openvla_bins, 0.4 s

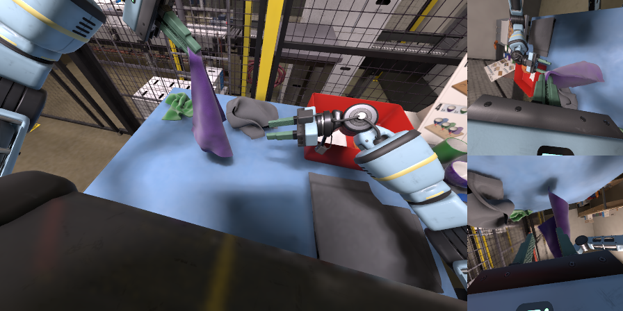R 117 -79 477, -90 4 43, -24 79 -56, 44. L -82 -211 308, 70 62 36, -64 32 69, 3. Base. Head 14 54. Camera 501, 0 -58 -81

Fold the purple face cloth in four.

128 128 128 128 128 128 101 128 127 126 116 125 148 4 128 128 128 128 128
